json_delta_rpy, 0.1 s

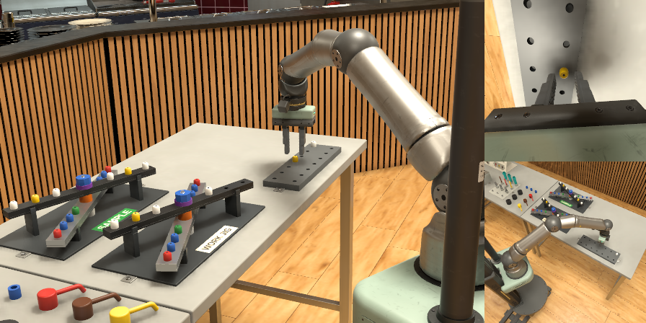R 689 -136 850, 0 0 -100, 79 61 0, 30. Base. Camera -646 965 1422, 78 -54 -33, -58 -81 -4

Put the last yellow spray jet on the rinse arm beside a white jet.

{"arm": {"position": {"x": -0.2, "y": -0.5, "z": -4.4}}}
